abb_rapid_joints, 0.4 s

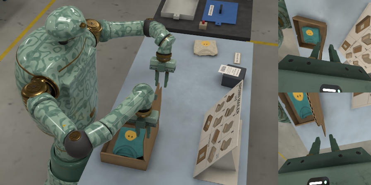R joints 99 39 -83 106 -127 121 -68, 456 -166 287, 0 0 -100, 100 6 0, 30. L joints 81 45 -62 113 132 -118 19, 437 156 284, 2 -26 -96, 100 6 0, 30. Torso joints 358. Base. Camera 767 -1092 1366, -25 71 -66, 95 32 -1
T_ROB_R: MoveAbsJ [98.5,39.2,-82.8,105.7,-127.4,121.2,-68.2], vmax, fine, tool0;
T_ROB_R: g_MoveTo 30.5;
T_ROB_L: MoveAbsJ [80.7,44.9,-61.8,113.1,131.5,-117.7,19.4], vmax, fine, tool0;
T_ROB_L: g_MoveTo 29.5;
Set_torso [358.3];
Set_base [0.0,0.0,0.0];

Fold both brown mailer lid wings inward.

T_ROB_R: MoveAbsJ [98.2,39.1,-82.8,105.9,-127.5,120.9,-67.9], vmax, fine, tool0;
T_ROB_L: MoveAbsJ [80.3,45.2,-61.8,113.2,131.4,-117.5,19.1], vmax, fine, tool0;
